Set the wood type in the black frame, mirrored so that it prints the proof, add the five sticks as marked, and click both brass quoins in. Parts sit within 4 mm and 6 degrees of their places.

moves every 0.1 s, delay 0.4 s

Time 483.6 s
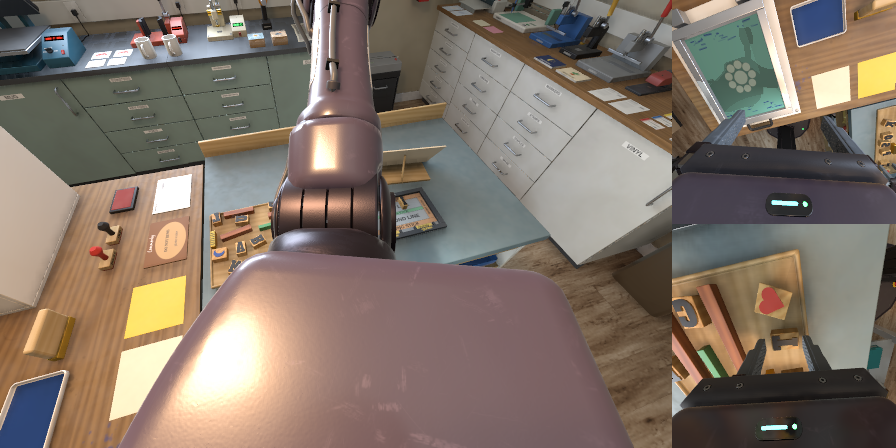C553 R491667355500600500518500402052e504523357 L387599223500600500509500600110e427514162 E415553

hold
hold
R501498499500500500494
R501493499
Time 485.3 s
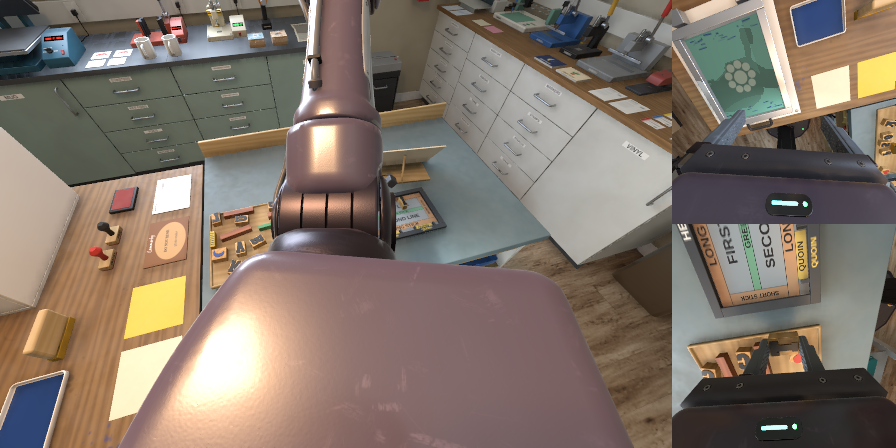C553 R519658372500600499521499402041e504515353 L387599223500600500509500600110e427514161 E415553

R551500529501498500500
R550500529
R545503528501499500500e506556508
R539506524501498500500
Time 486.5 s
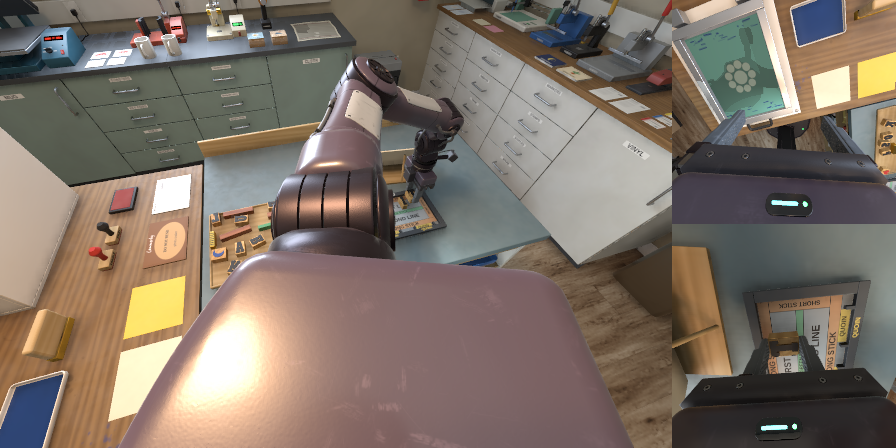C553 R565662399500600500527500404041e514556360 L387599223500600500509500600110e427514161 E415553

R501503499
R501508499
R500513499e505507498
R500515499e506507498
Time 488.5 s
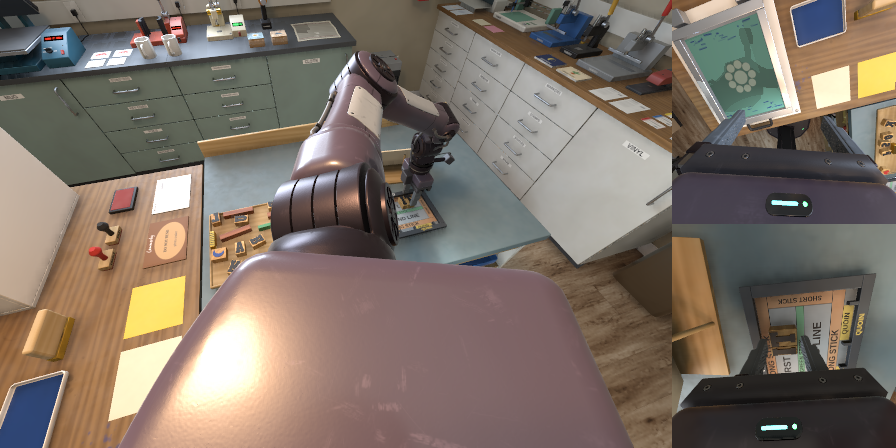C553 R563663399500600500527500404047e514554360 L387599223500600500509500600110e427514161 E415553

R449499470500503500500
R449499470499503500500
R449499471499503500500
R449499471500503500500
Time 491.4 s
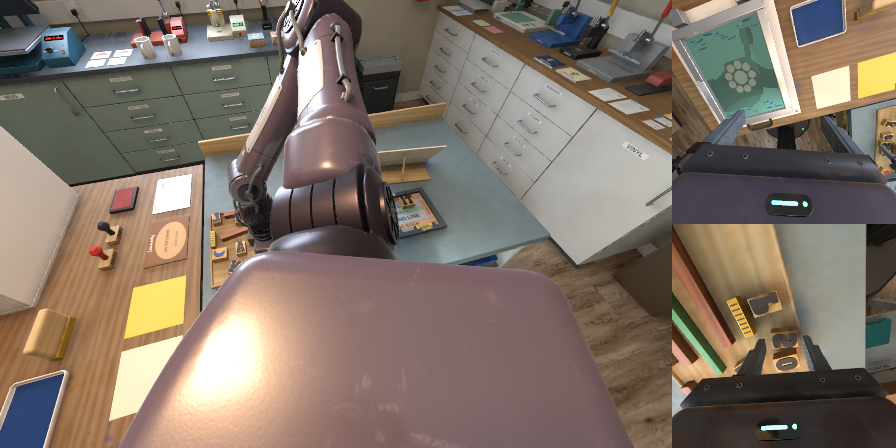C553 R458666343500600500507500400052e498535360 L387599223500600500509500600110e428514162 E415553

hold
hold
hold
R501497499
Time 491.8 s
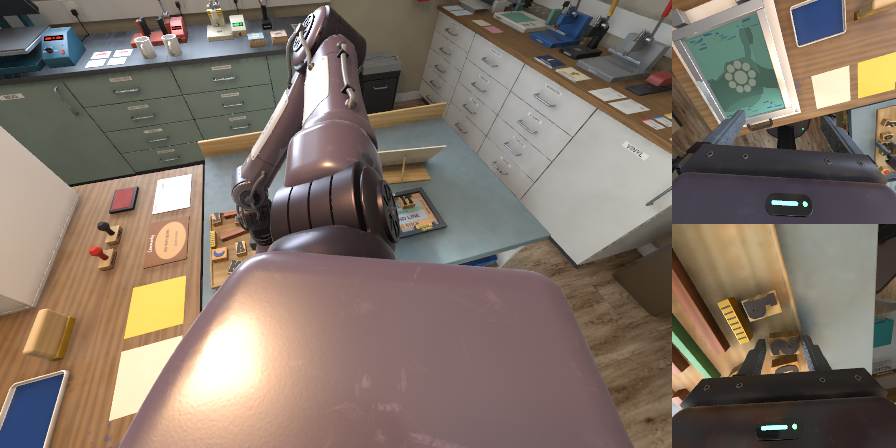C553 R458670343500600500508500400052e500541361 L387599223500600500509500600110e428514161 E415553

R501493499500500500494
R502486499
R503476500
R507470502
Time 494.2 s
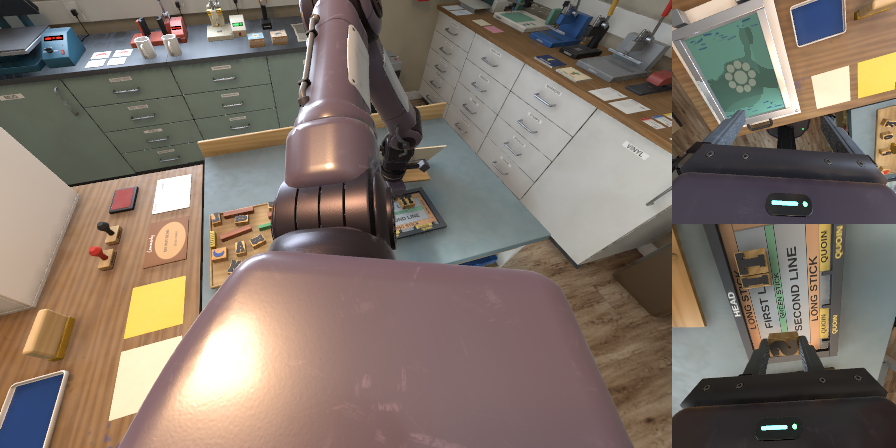C553 R543658387499600500522500402041e506529359 L387599223500600500509500600110e427514161 E415553

R526507512e529540491
R518507506e523523492
R505508500e511510497
Re504503499
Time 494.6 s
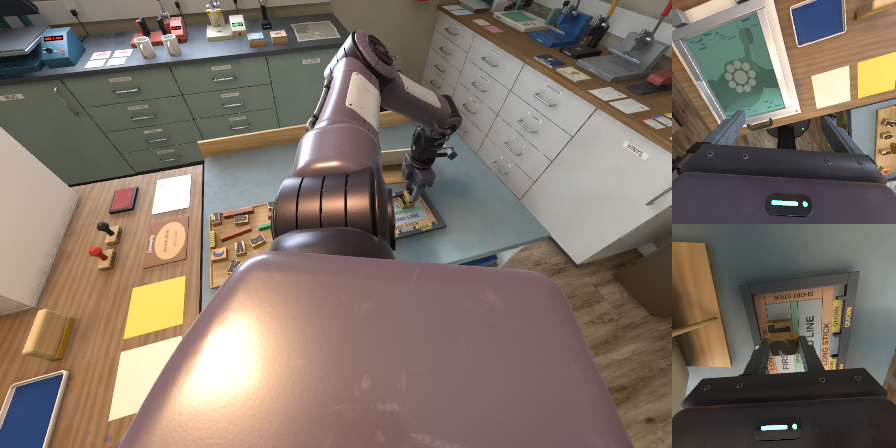C553 R565659398500600500526500403041e513552360 L387599223500600500509500600110e427514161 E415553

R499499500500499500500
R500499500
hold
hold
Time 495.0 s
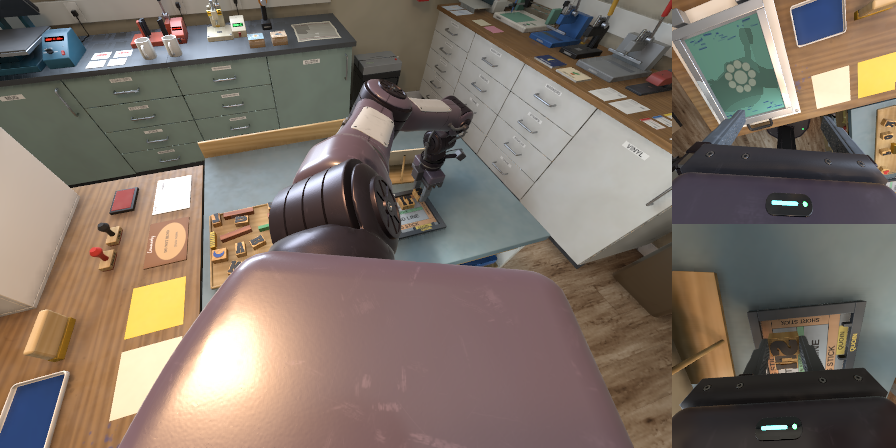C553 R572663401500600500527500404041e521563357 L387600223500600500509500600110e426514161 E415553

R501503499
R501507499
R501512498
R500515498
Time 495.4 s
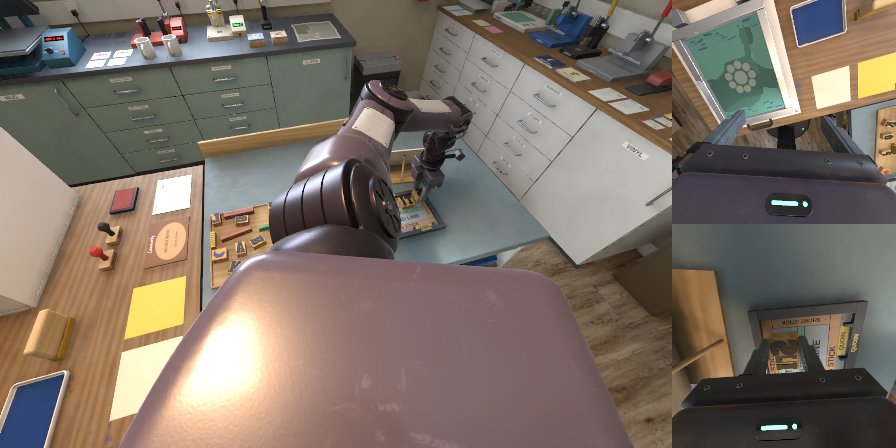C553 R572664402500600500527500404041e522564357 L387600223500600500509500600110e427514161 E415553

R499512499
R498505498500500500510
R498501498500500500506
hold
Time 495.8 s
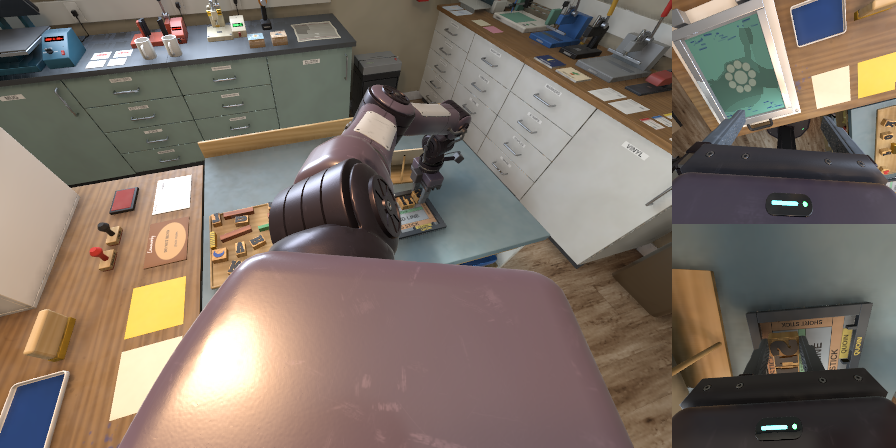C553 R572667402500600500527500404041e523566356 L387599223500600500509500600110e427514161 E415553

hold
R501498499
R501493499
R500487499
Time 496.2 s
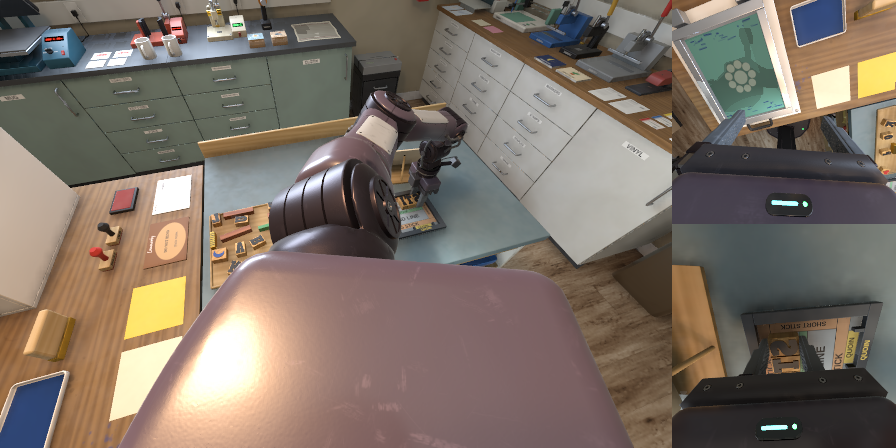C553 R571670402500600500527500404041e524568356 L387599223500600500509500600110e427514161 E415553

R495478496500501500500
R489473492500502500505
R478480485501505500500
R467492477500507500500
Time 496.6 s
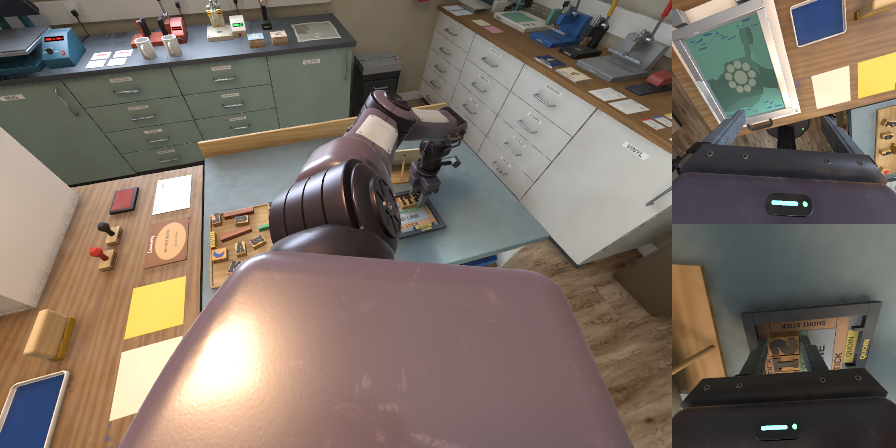C553 R571669401500600500527500404047e523567356 L387599223500600500509500600110e427514161 E415553

R459498472499508501500e477453501
R455500469499509501500e477457497
R453500467499510500500e479462495
R451499467499510500500
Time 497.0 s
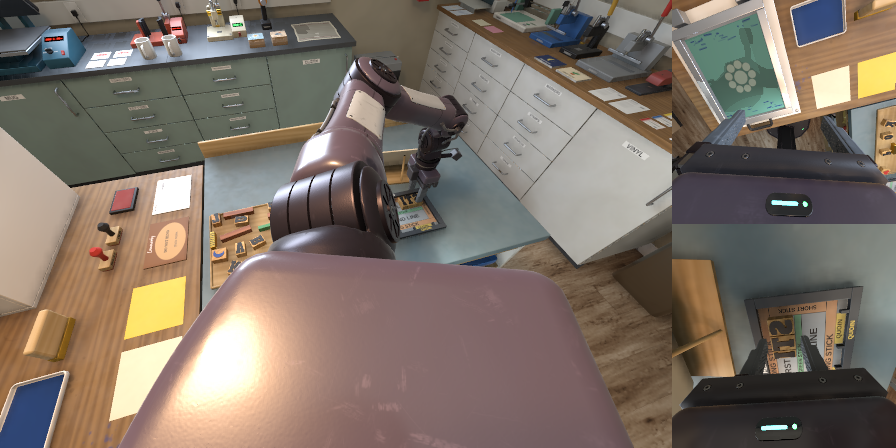C553 R566660399500600501524501403047e514553360 L387599223500600500509500600110e427514161 E415553

R452499467500510500500
R452499468500510500500
R452499468499510500500
R453500469499510500500
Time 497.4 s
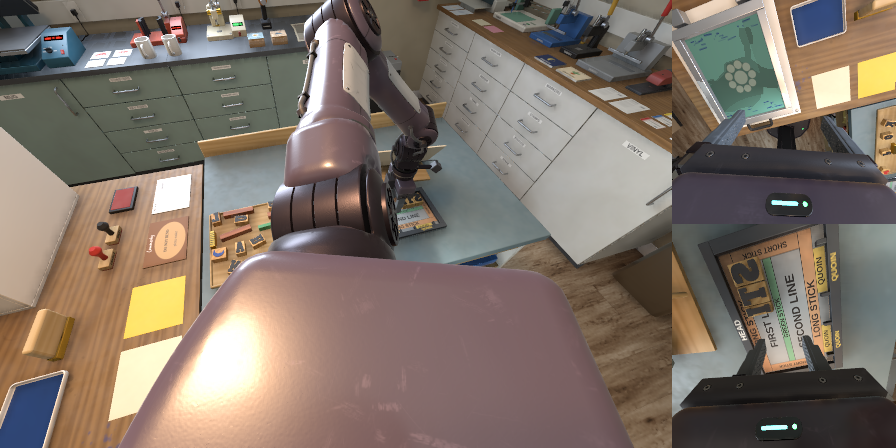C553 R546659386500600500510500401052e504533360 L387599223500600500509500600110e427514161 E415553

R454501470500509500500
R457503471500509500500
R468506478500507500500
R485509489
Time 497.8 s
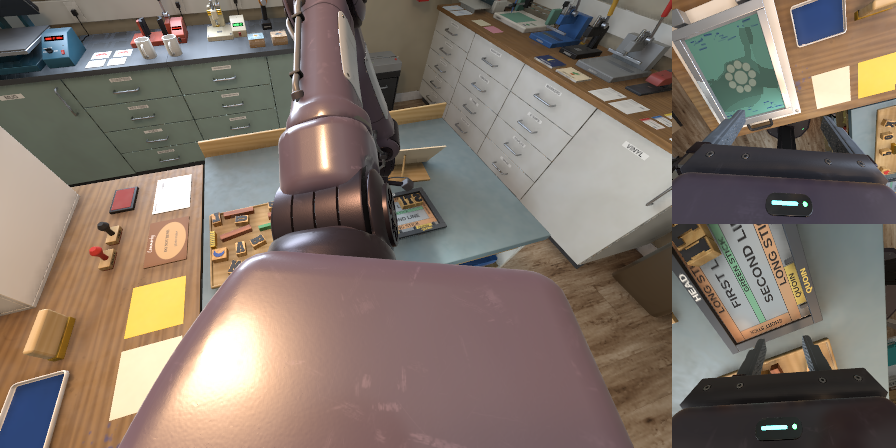C553 R525659373500600500495500400052e499521356 L387599223500600500509500600110e427514162 E415553

R496508496
hold
hold
hold
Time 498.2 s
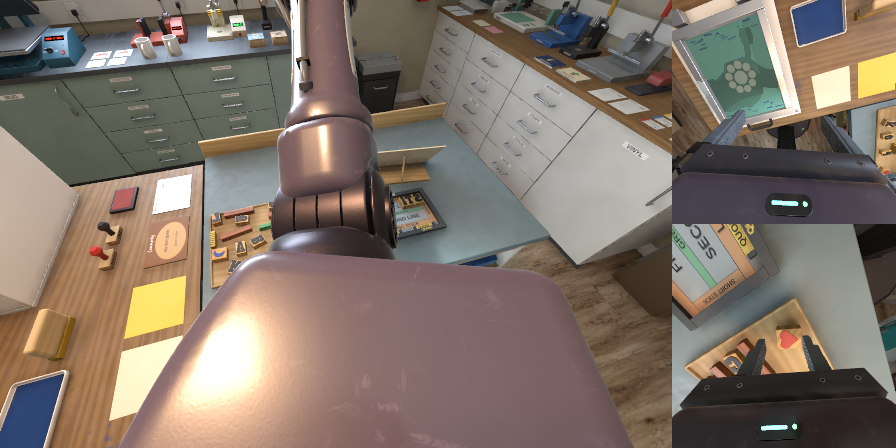C553 R506661361500600500482500402052e498517354 L387599223500600500509500600110e427514162 E415553

hold
R501502499
R501505499
R502509499
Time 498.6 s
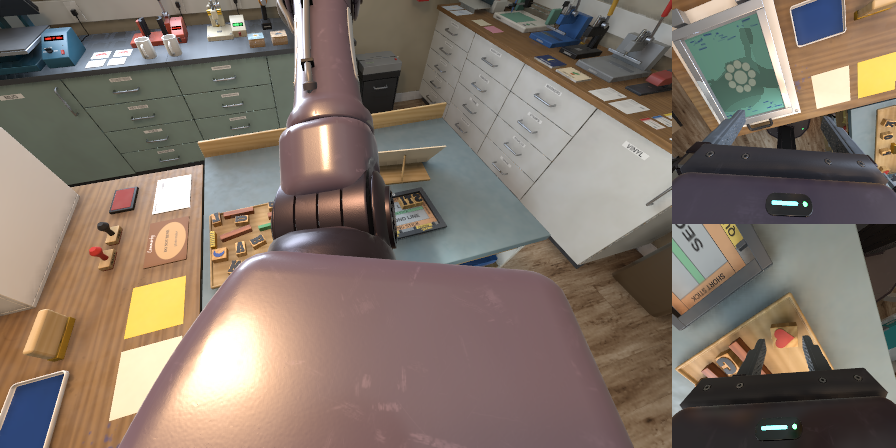C553 R505663360500600500482500402052e498518355 L387599223500600500509500600110e427514161 E415553

R501513499
R501513499
R501509499500500501483
R501504499
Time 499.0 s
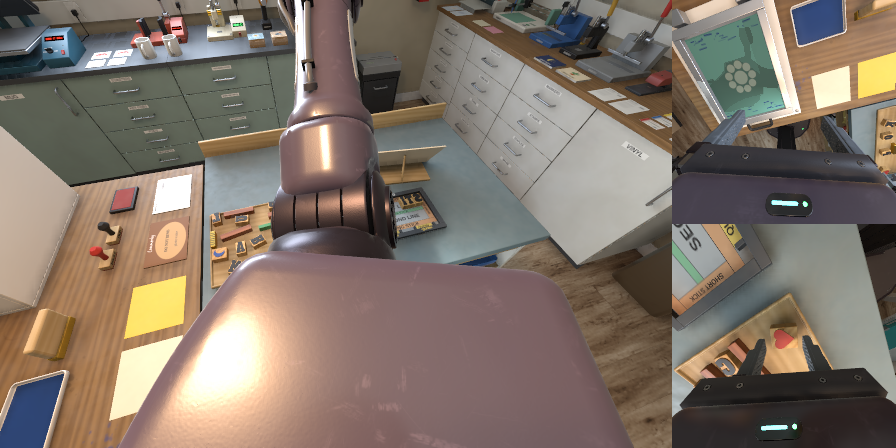C553 R505665360500600500482500402052e499520355 L387599223500600500509500600110e427514162 E415553

hold
hold
hold
hold
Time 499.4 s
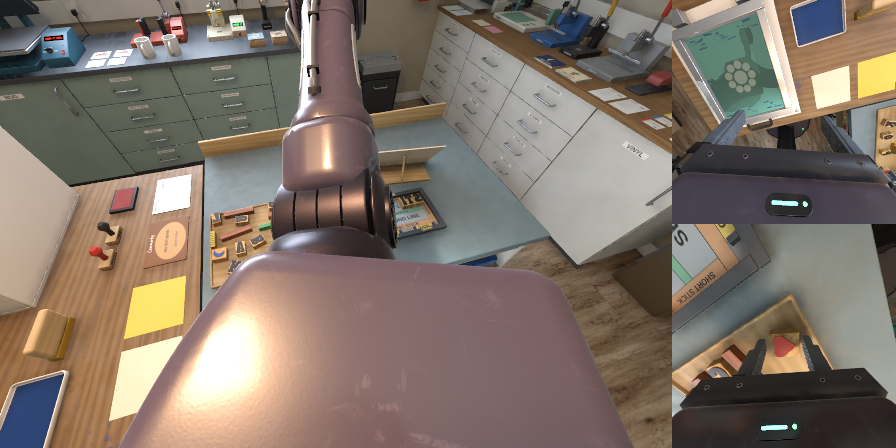C553 R505670360500600500482500402052e500525357 L387599223500600500509500600110e427514161 E415553

hold
R501494499500500500493
R501487499500500500504e493489495
R502477499
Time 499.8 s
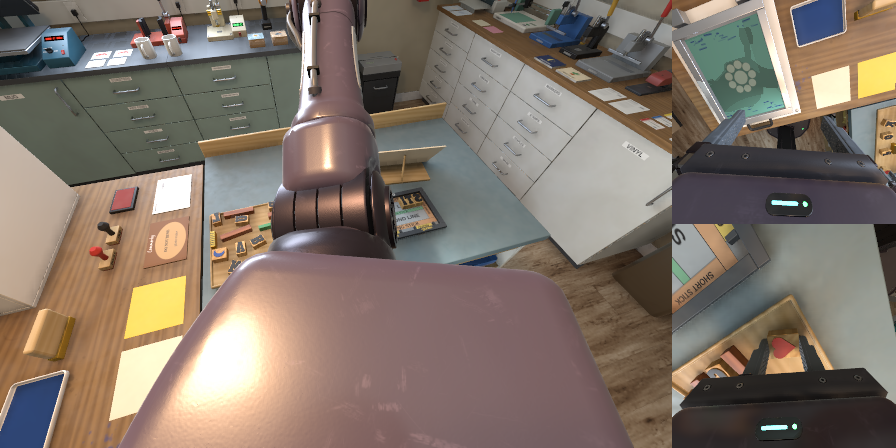C553 R505670360499600500482500402041e500525358 L387599223500600500509500600110e427514162 E415553

R507471500500499500500
R523476508500496500500
R542486515500493500500
R552495519500491500500
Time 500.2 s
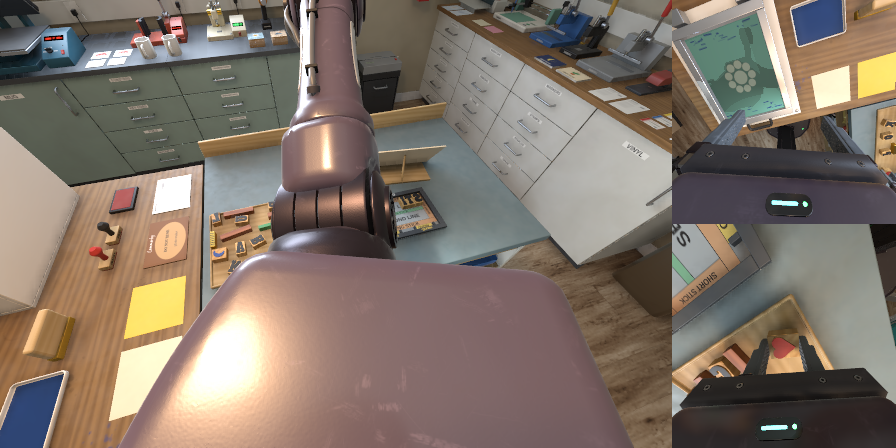C553 R505667360499600500482500402041e499522356 L387599223500600500509500600110e427514161 E415553

R555499521500489500500
R555500521500489500500
R555500520501490500500
R555499519501490500500
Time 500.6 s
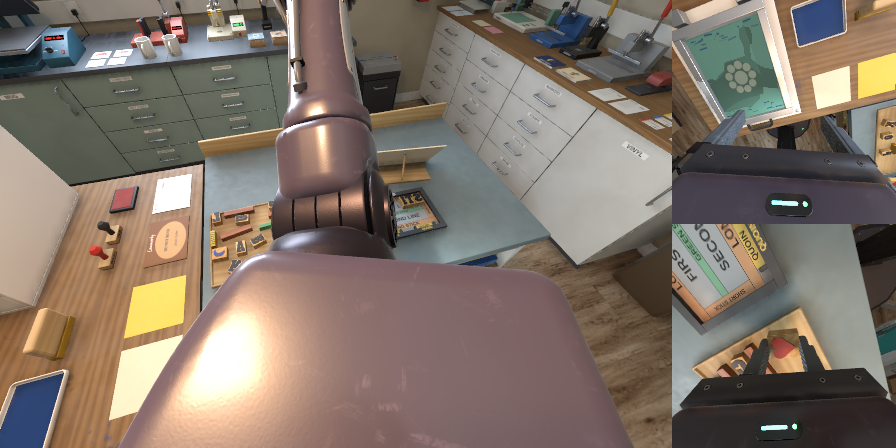C553 R515658364500600500487500401041e497515354 L387599223500600500509500600110e428514162 E415553

R555499519501490500500
R555499520501490500500
R555500521500490500500
R551504519500491500500
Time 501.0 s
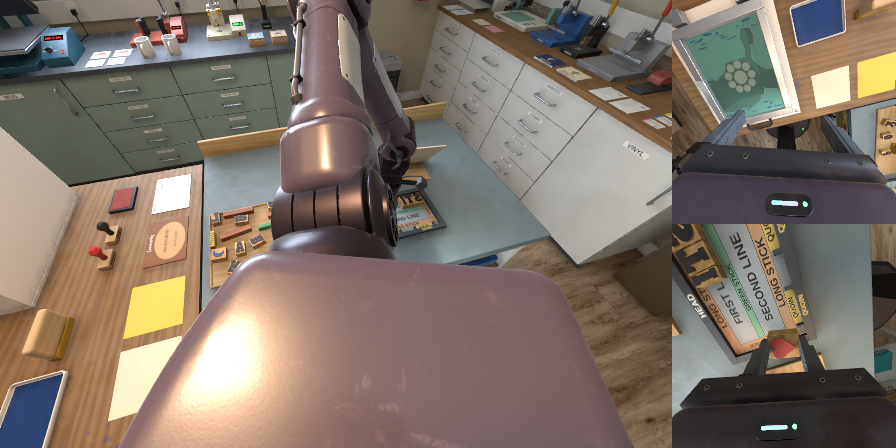C553 R539658373500600500504500400041e501525357 L387598223500600500509500600110e427514161 E415553

R542508516501492500500
R525510509501495500500
R509509502
R501504500
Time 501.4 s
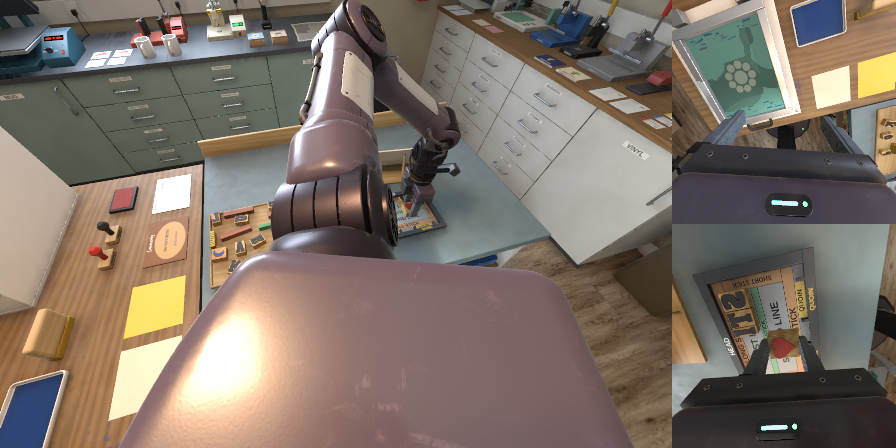C553 R563658383500600499519499402041e509542361 L387599223500600500509500600110e427514162 E415553

hold
hold
R501500499
hold
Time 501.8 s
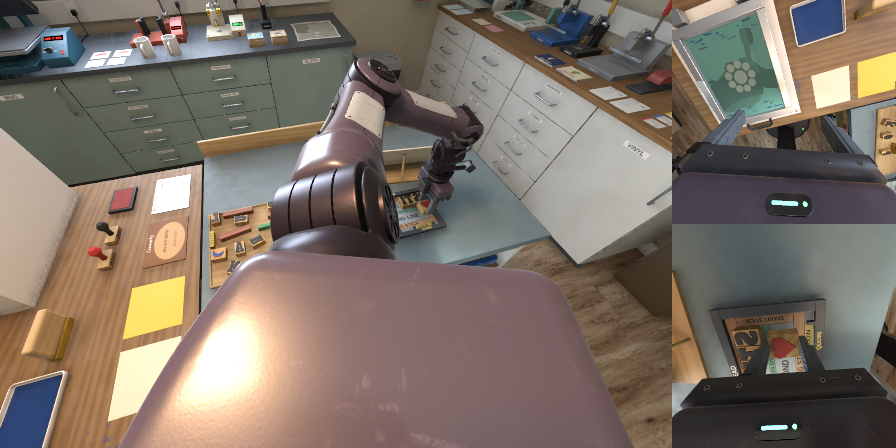C553 R574662387500600499527499404041e515557359 L387598223500600500509500600110e427514161 E415553

hold
R501499499
hold
R501500499
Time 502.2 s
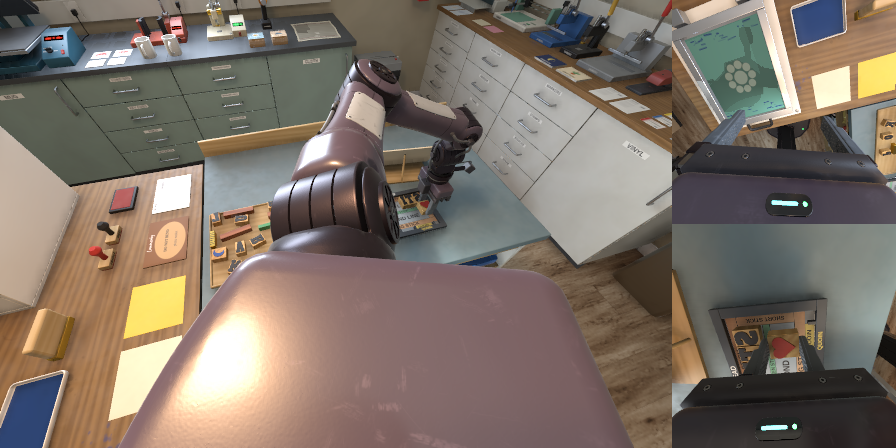C553 R574662387500600500527500404041e516557360 L387599223500600500509500600110e427514162 E415553

hold
hold
hold
R501502498
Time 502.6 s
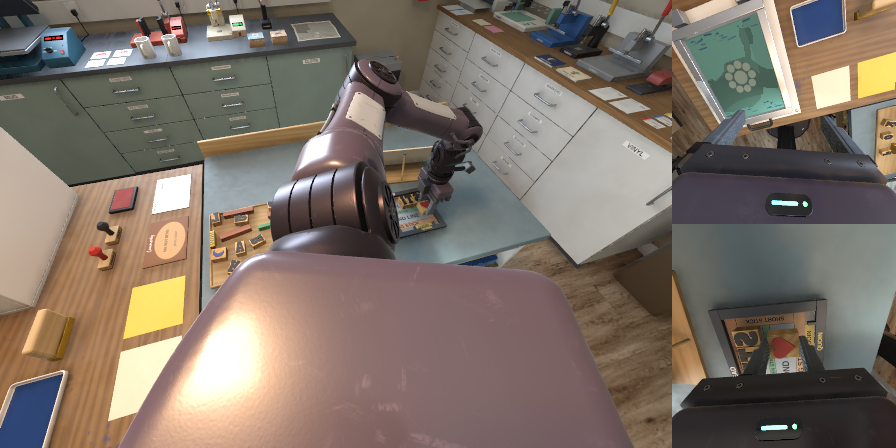C553 R574662387500600500527500404041e516557360 L387599223500600500509500600110e427514162 E415553

R500506498
R500512499
R501515499
R501512499
R501507499500500501510
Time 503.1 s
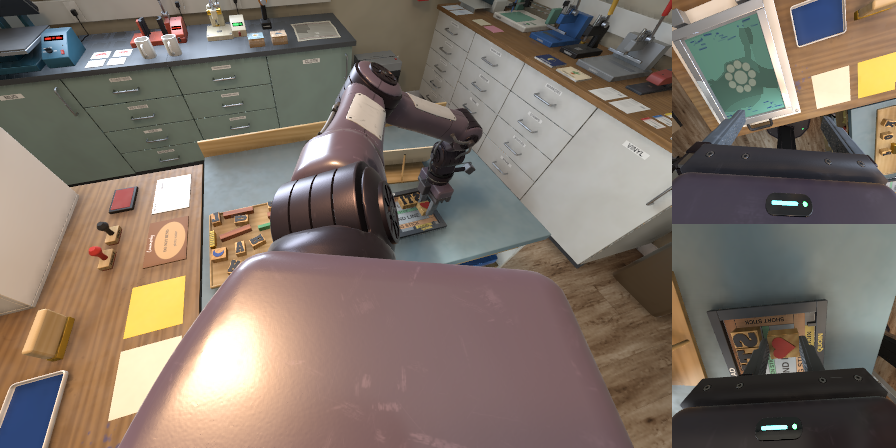C553 R574663387500600500527500404041e516558360 L387599223500600500509500600110e427514161 E415553

R501502499500500501506
R501501499
hold
hold
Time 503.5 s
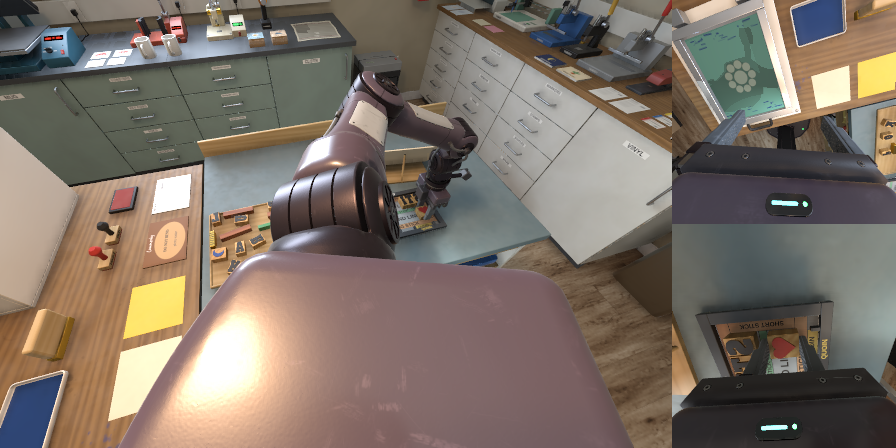C553 R574669387500600500527500404041e518561359 L387599223500600500509500600110e427514161 E415553

hold
R501498499
R501493499
R500487499
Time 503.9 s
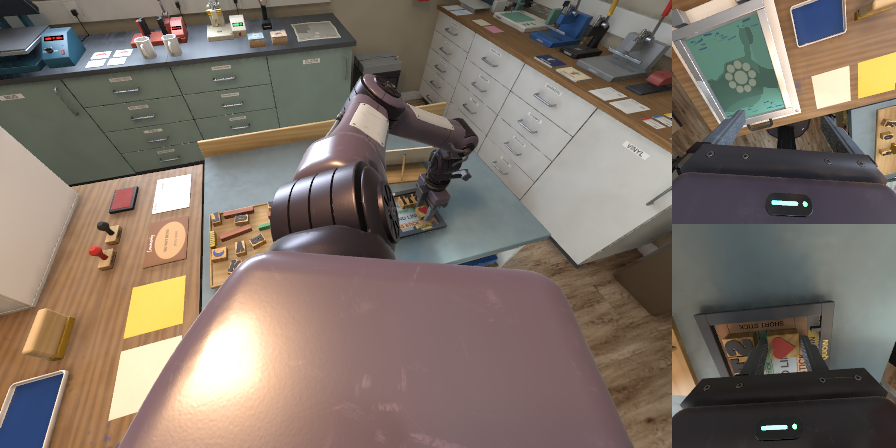C553 R574669387499600499527500404047e518562359 L387599223500600500509500600110e427514162 E415553

R500477499
R500469499500500500504
R498465500500499500500
R495464500500497500500
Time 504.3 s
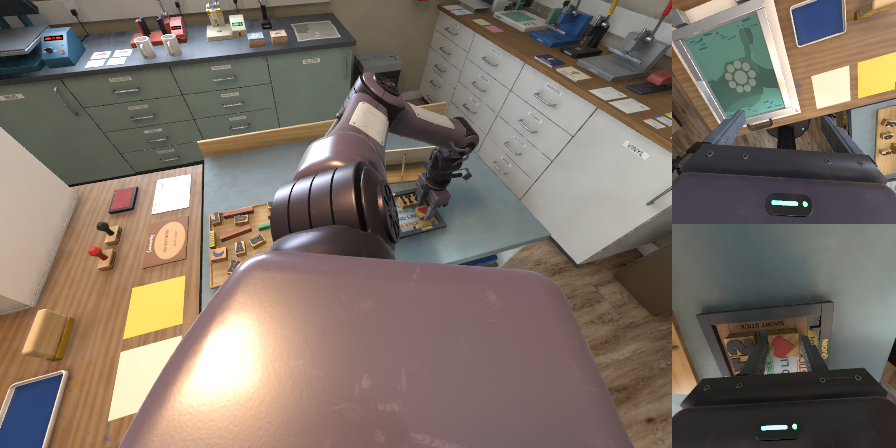C553 R574668387499600500527500404047e518562359 L387599223500600500509500600110e427514161 E415553

R491463501500496500500
R486462502500494500500
R479464504500491500500
R473466505500488500500e476469497
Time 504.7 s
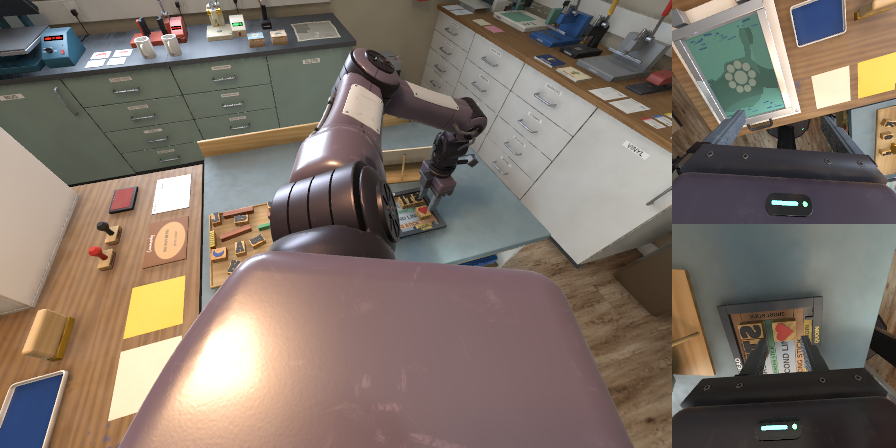C553 R573654387500600500528500404051e514553360 L387599223500600500509500600110e427514161 E415553

R465472507500485501500e473471495
R458478509500482501500
R452485510500480500500
R449490510500479500500
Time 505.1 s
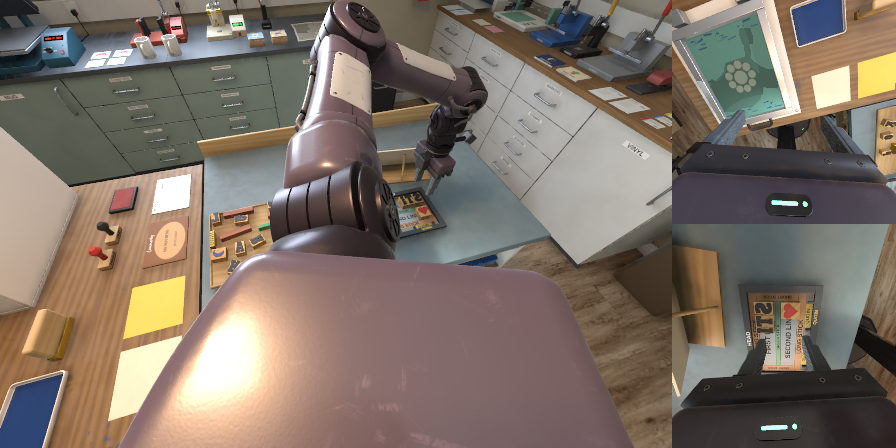C553 R566639389500600500539500408051e507539361 L387599223500600500509500600110e427514162 E415553

R447494511499477500500
R446498512500477500500e470490489
R445499512500477501500e471494489
R445499511500477501500e474495489
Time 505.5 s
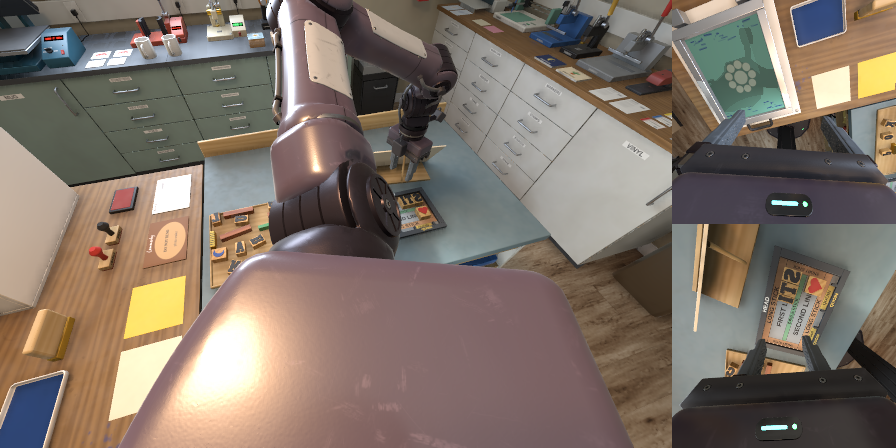C553 R546630394500600500563500422051e494526357 L387599223500600500509500600110e427514162 E415553

R445499511500477500500
R446499512500477500500e483492489
R446498512500477501500e487494490
R448498511501478501500e489496492
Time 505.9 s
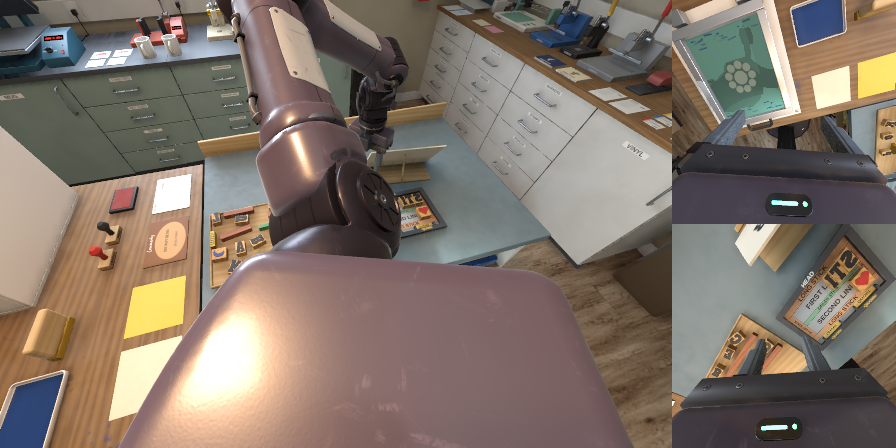C553 R522629399500600500586500449051e481520352 L387599223500600500509500600110e427514161 E415553

R461499508501483500500e494496495
R474498505500488500500
R488499501
hold
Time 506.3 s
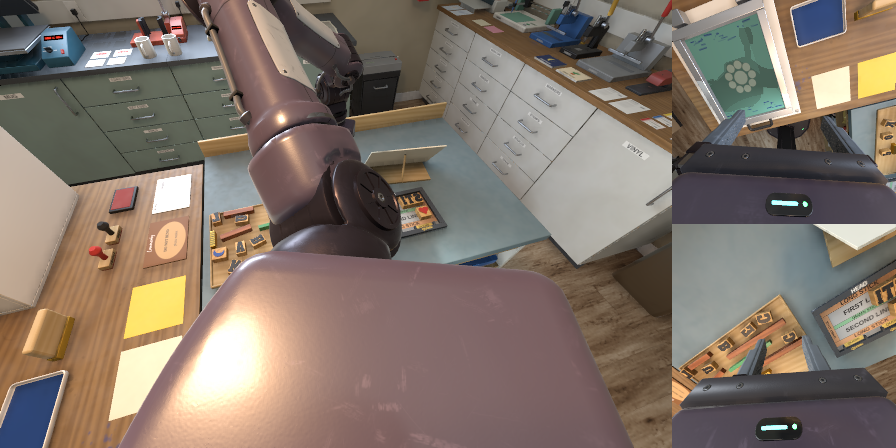C553 R497629405500600500598500482051e473517347 L387599223500600500509500600110e428513161 E415553

hold
hold
R501499499
R501502499e501504501 L501503499e499504503
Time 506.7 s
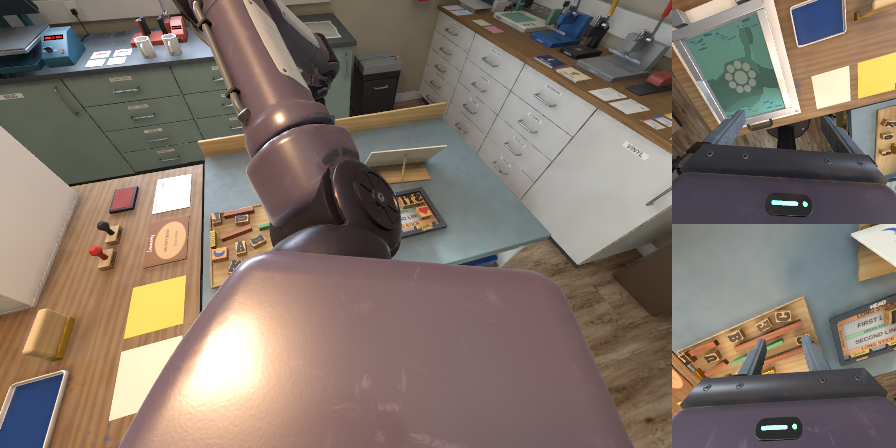C553 R487629407500600499600500497051e471516345 L387599223500600500509500600110e428514161 E415553

R501509499e501511501 L501509499e499511503
R501516499e500518500 L501516499e499518503
R501521499e500522501 L501521499e499522503
R501525499e500525502 L501526499e498524503
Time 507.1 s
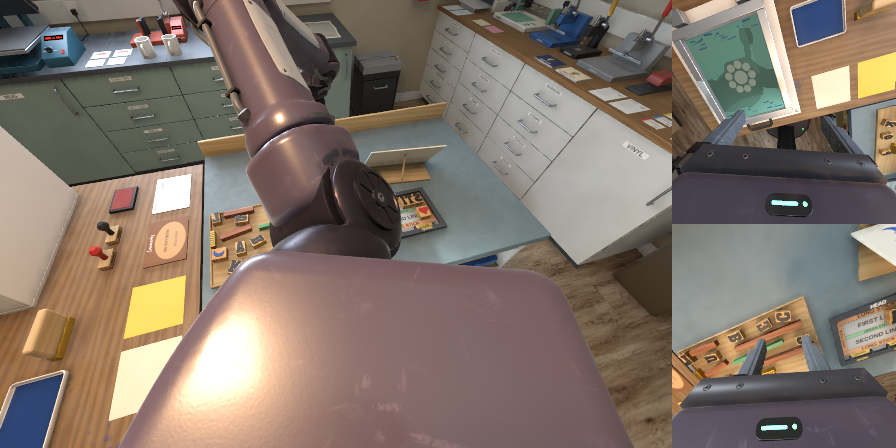C553 R487629407500600500600500497051e470516345 L387599223500600500509500600110e428514161 E415553

R501524499e500524502 L502525498e498524503
R501520498e500522501 L502521498e499522502
R501518498e500521500 L501518498e499520503
R502518498e500521500 L501518499e499520503
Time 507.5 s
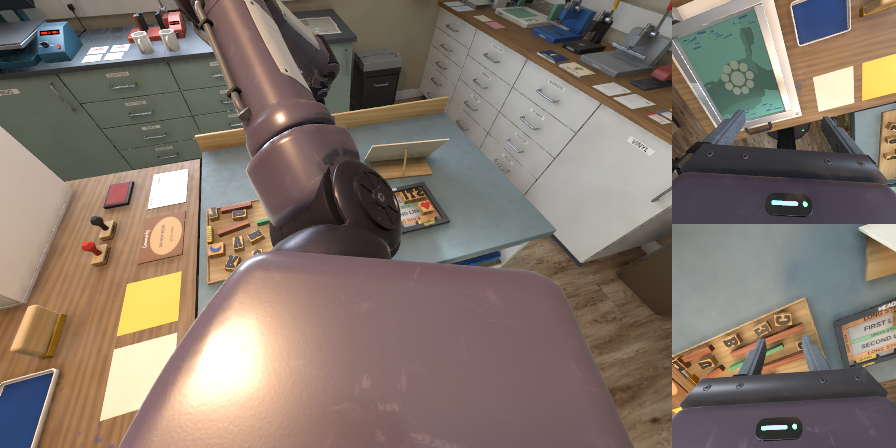C553 R487630407500600500600500497051e471515346 L387599223500600500509500600110e427513161 E415553

R501518499e500521500 L501519499e499520504
R501519499e500522501 L501520499e499521503
R501519499e500521501 L501519499e499521503
R501518499e500520500 L501518499e499520503
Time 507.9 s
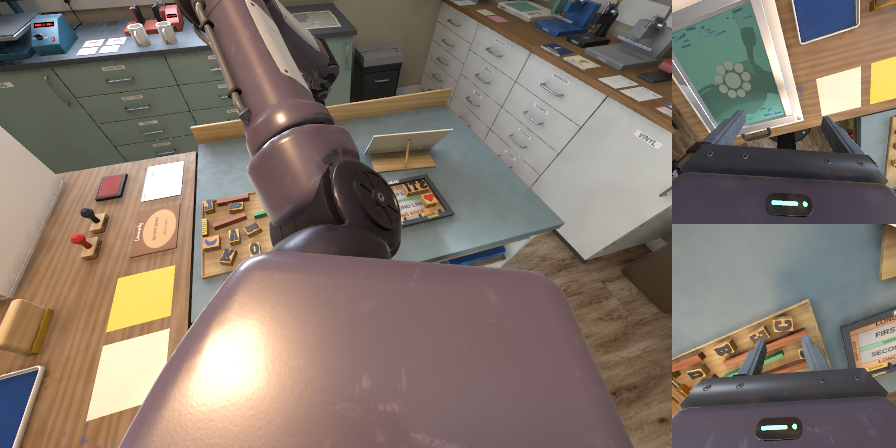C553 R487631407500600500600500497051e471516346 L387600223500600500509500600110e427513161 E415553

R501518499e500521500 L501518498e499520503
R501516499e500520500 L502517498e500519503
R501511499e499517498 L502512499e501516503
L501505499
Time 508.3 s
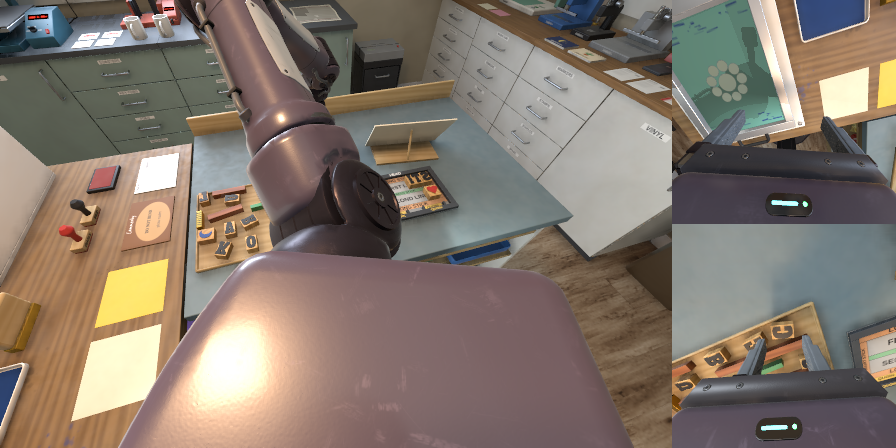C553 R487631407500600500600500497051e471516346 L387600223500600500509500600110e427513161 E415553

hold
R501499499
hold
hold
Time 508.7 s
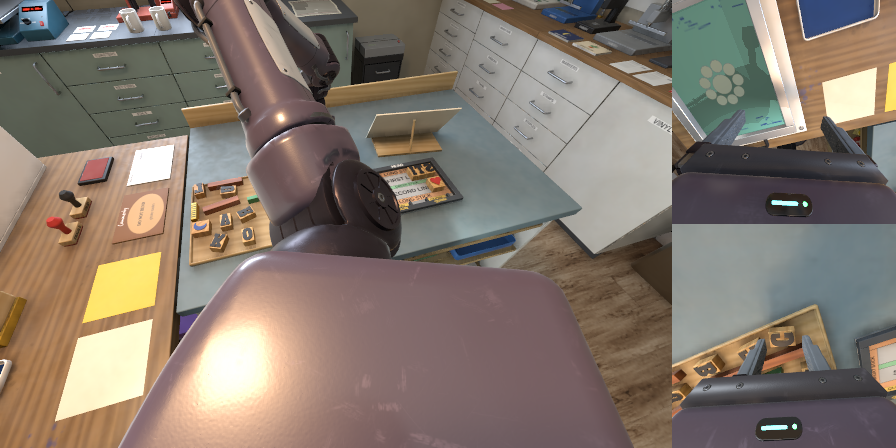C553 R487629407500600500600500497051e471515345 L387598223500600500509500600110e428513161 E415553

R500502499
R500505499501499500500
R500510500e504504504
R500513499e509503506
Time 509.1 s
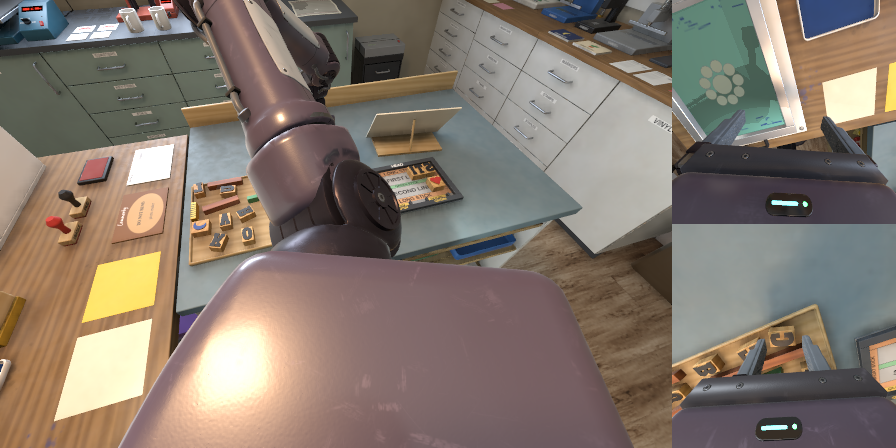C553 R487629407500600500600500497051e470516345 L387599223500600500509500600110e428514161 E415553

R500512499
R501510499500500500484
R501505499
hold
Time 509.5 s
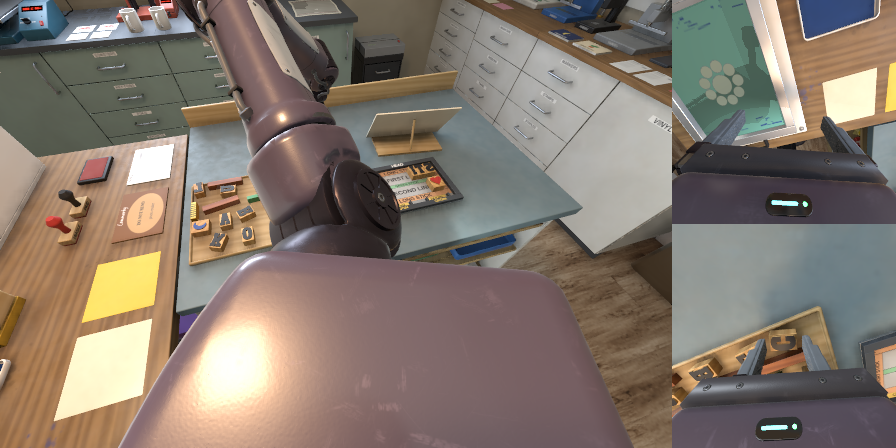C553 R487633407500600500600500498051e471517346 L387599223500600500509500600110e428513161 E415553

hold
hold
hold
R501498499500500500494
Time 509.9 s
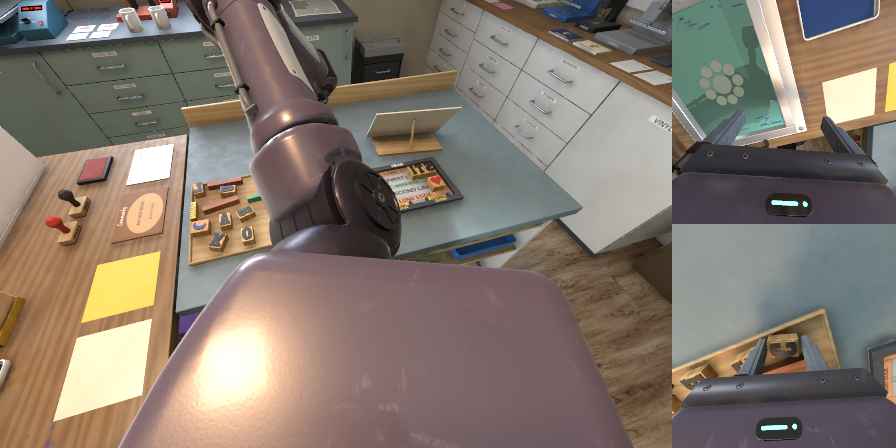C553 R487636407500600500600500498042e473518348 L387598223500600500509500600110e428513161 E415553

R501493499
R501486499
R503476498500498501500
R509469497500493501500
R529476494500477500500e497497497
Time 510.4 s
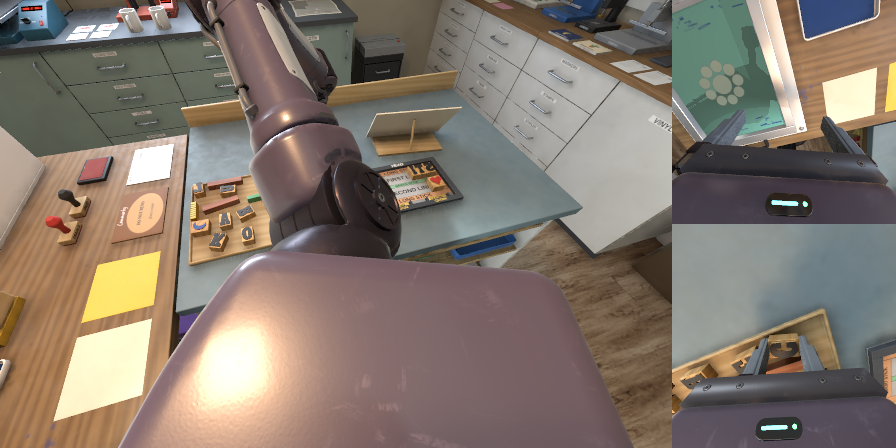C553 R487636407500600500600500498041e473518348 L387598223500600500509500600110e428513161 E415553

R549489491500461500500e498510505
R560497490500453500500e504518512
R562500490500451500500e508521515
R562500490500450500500e515521517
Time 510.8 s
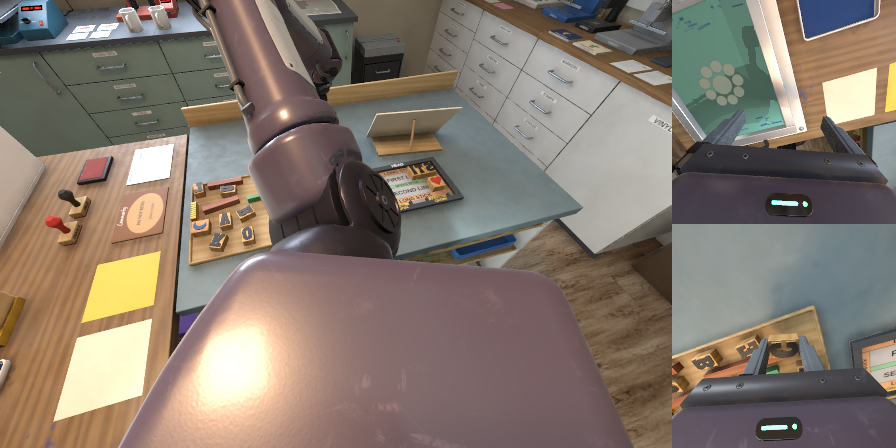C553 R490625407499600500600501507041e473513345 L387598223500600500509500600110e428514161 E415553

R562499490500450500500e524514516
R562499489500450500500e531510515
R561500489500450500500
R557503490501453500500e532519514
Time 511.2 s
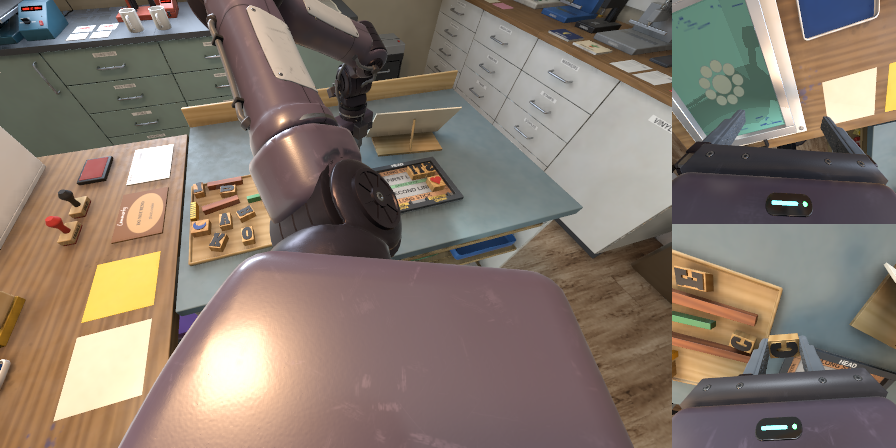C553 R516624403500600500571500571041e474519349 L387598223500600500509500600110e427514161 E415553

R550507491501459500500e531519511
R530510494500475500500
R511510498500491500500
R502505499500498499500
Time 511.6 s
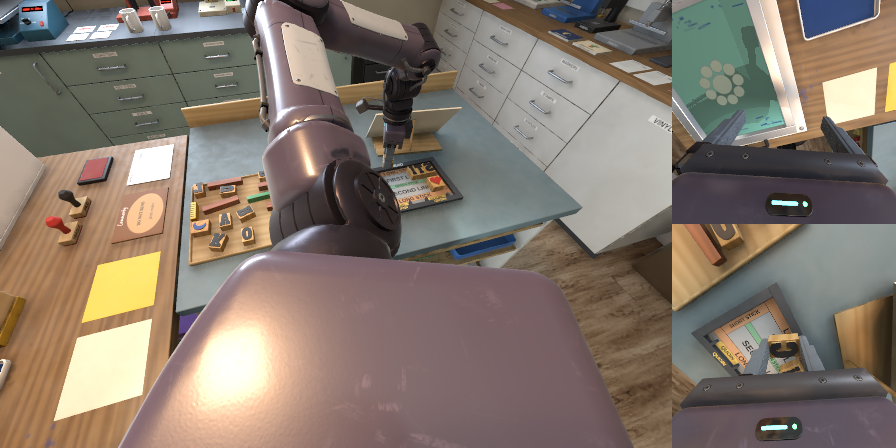C553 R542624399500600500504500600041e486526356 L387599223500600500509500600110e427514162 E415553

hold
R500499499
hold
R501500499
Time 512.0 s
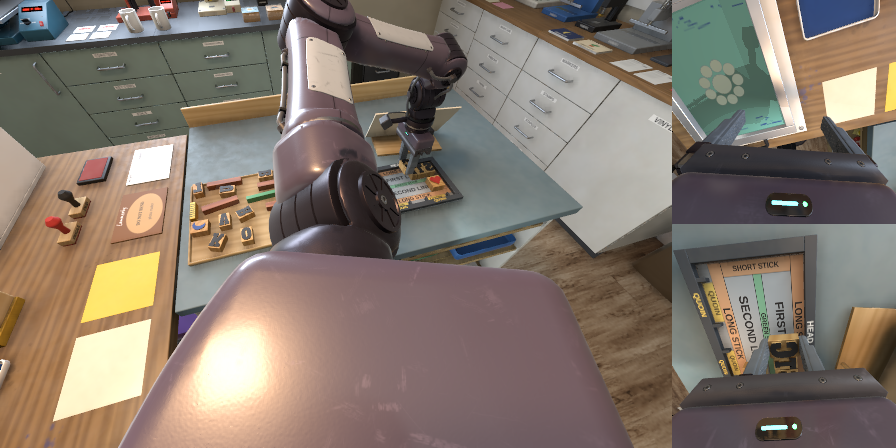C553 R553629397499600500473500596041e495532359 L387598223500600500509500600110e427514161 E415553

R500503499
R499508499
R500513498
R502515499
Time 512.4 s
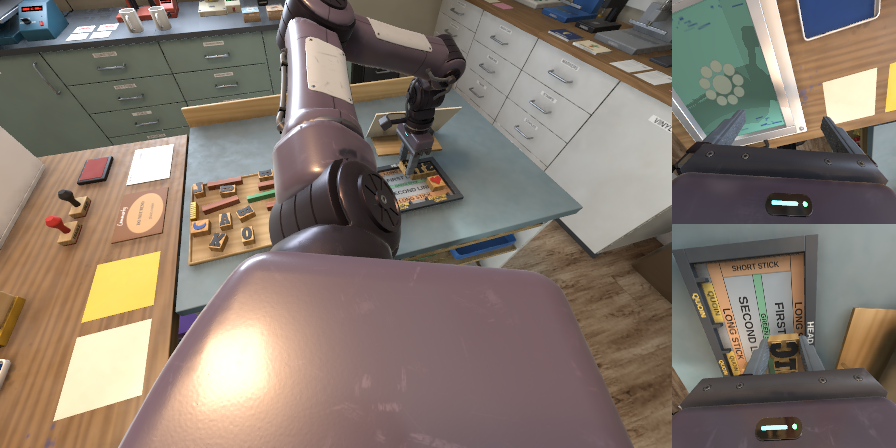C553 R553629397500600500473500596041e495532359 L387598223500600500509500600110e427514162 E415553

R503511500
R503505500500500501510
R502501499500500501506
hold
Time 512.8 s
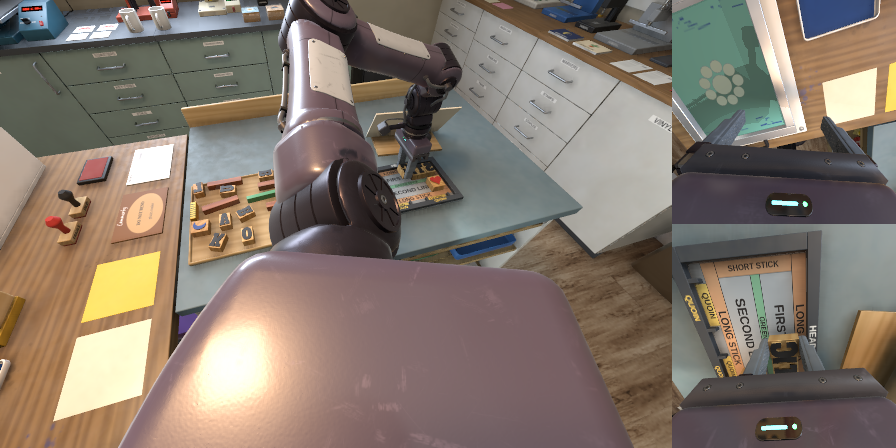C553 R552633396500600500473500596041e496533359 L387598223500600500509500600110e427514162 E415553

hold
R501500499
hold
R501498499
